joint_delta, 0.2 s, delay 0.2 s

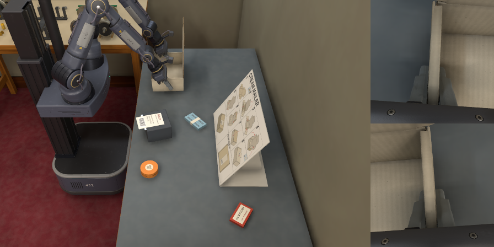R joints -52 51 -43 110 16 9 6, 522 -80 809, 48 -1 -88, 1 -100 2, 9. L joints -36 40 -35 114 -12 6 18, 517 160 809, 47 0 -88, -2 -100 -1, 10. Torso joints 429. Base. Camera 580 -1431 1873, 1 71 -70, 100 -1 0

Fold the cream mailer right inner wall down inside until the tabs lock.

R499507495497500503502492 L507493512503496496492498 B500500500
